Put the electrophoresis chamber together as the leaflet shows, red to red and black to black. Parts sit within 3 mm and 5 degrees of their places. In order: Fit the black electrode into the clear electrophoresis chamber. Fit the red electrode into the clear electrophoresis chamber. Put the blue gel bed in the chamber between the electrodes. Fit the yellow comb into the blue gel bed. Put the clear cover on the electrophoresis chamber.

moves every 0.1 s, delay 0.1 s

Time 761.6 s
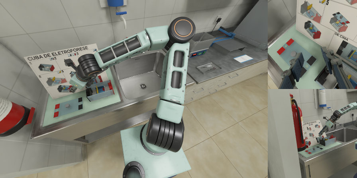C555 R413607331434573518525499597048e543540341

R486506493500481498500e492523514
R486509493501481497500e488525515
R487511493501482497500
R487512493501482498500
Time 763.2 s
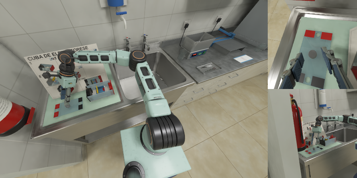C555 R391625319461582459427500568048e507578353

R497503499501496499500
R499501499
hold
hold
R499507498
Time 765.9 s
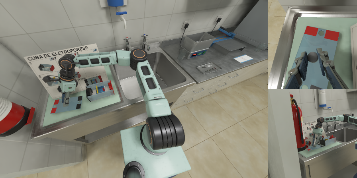C555 R391627317456583466438499578025e508576353

R508481503500519500500e519474498
R508481503500519500500e517473496
R508481503500518500500e515471494
R508481503500518500500e513469492
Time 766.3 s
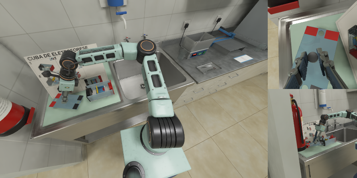C555 R394619318448583479463500593025e516564353

R509480504500519500500
R508481503499518500500
R508483503499518500500
R509486504500519499500
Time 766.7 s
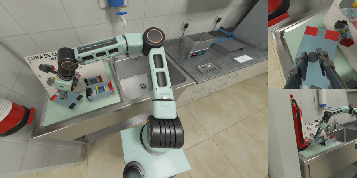C555 R398611320444583494490500599025e522551348

R510488504500519499500
R510491503500519500500
R510495503500519500500e502476483
R510497504500518500500
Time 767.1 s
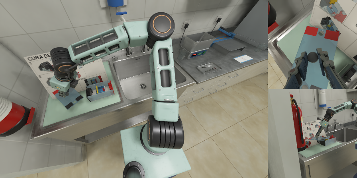C555 R402607321445583511519500598025e524537340

R510498504500518500500
R511499504500519500500
R511499504500519500500
R511499504500519500500
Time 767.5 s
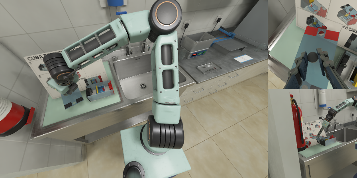C555 R407606323450583526545500589025e523527333

R512500504500519500500
R511500503500518499500e490487486
R511500503500518499500e489489487
R511500504500519500500e489489486
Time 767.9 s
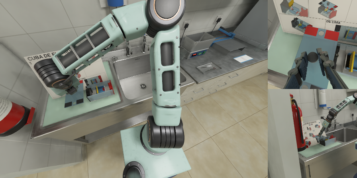C555 R412606325459583538568500573025e520520325

R512499504500519500500e489490486
R512499504500519500500e488492487
R511500503500519500500
R511500503500519500500
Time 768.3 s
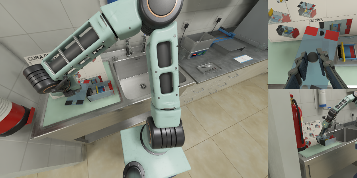C555 R417606327472583548586500551025e515516319

R511499503500518500500
R512500504500518500500
R512500504500518500500
R511500503500519500500
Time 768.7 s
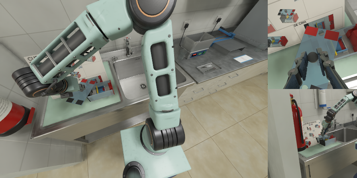C555 R422606328486583554597500525025e510514315

R511500503500519500500e486503498
R511500503500519500500e488504499
R512500503500518500500e489503499
R512499503500518500500
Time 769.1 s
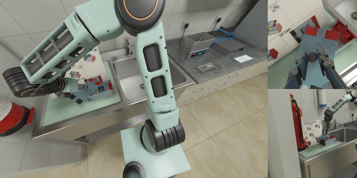C555 R427606329502583555600500496025e504514313

R512499503500518500500
R511500503500519499500
R511500503500519499500
R511500503501519500500
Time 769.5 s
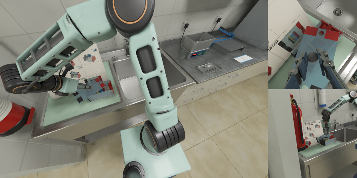C555 R432606331518583553595500468025e500516313

R511500503501517501500
R511500503500516500500e495505505
R509500502500515500500e496506506
R507500502500512500500
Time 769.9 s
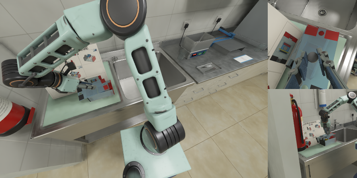C555 R436606332531583546583500445025e497518314

R505500501500508500500
R503499501500504500500
R501500500500502500500
hold
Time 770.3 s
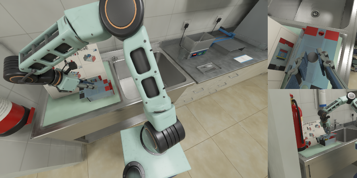C555 R438606332535583543577500436025e496519315

hold
hold
R501499505
R502500510
R502501516
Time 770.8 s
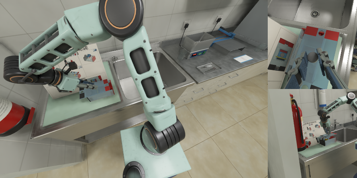C555 R438606333536583543577500436025e496519315

R501502520
R500503519
R500504515
R500507509
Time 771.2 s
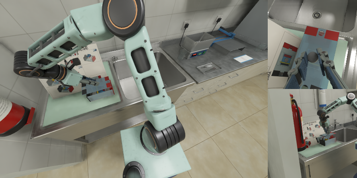C555 R439607341536583542577500436025e497520317

R500509505
R500509502
R500508500
R500508499
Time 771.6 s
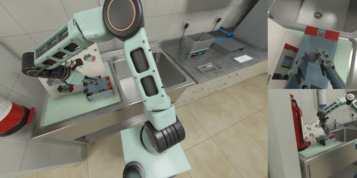C555 R439611343536583543577500436025e496521319

R500509499
R500509500
R500509500e499505506
R500509500
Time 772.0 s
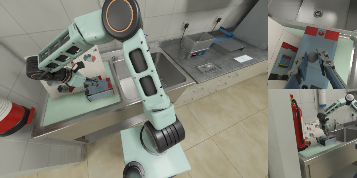C555 R439615343536583543577500436025e495523320

R500508500
R500507499
R500505500
R500503500
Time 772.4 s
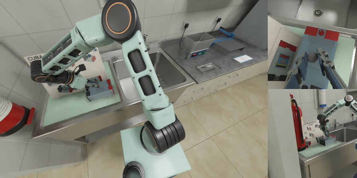C555 R439618343536583543577500436025e494525321

R500502500
hold
hold
R500501500500500501523
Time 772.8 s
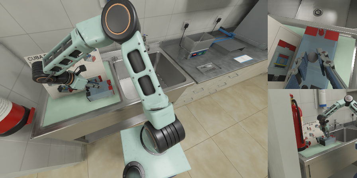C555 R439619343536583543577500436025e494525322

hold
hold
hold
hold
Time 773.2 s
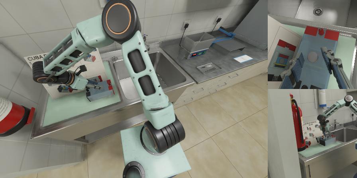C555 R439620343535583543577500436048e494525322

hold
R500495500
R500487500
R501477496
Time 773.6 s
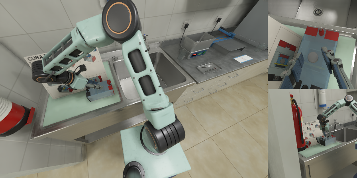C555 R439618343535583543577501436048e495524321

R503469490
R506464483e512484485
R508464478
R508467478
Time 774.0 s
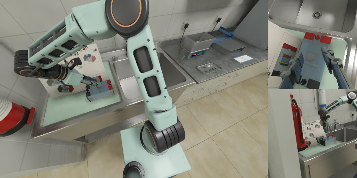C555 R441604338535584543577501436048e499518316

R507471480
R505479485
R503487491
R501493495
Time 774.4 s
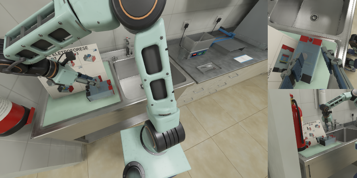C555 R443593330535583543577501436048e503512308

hold
hold
hold
R500500500
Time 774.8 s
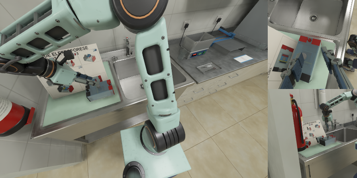C555 R444592329535583543577501436048e504511307

hold
hold
hold
hold
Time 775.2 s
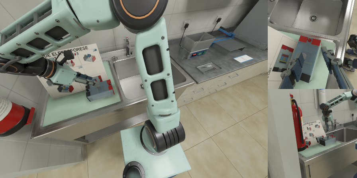C555 R444592329535583543577501436048e504511307

hold
hold
hold
hold
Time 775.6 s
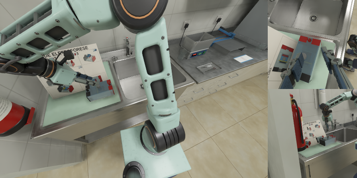C555 R444592329535583543577501436048e504511307

done
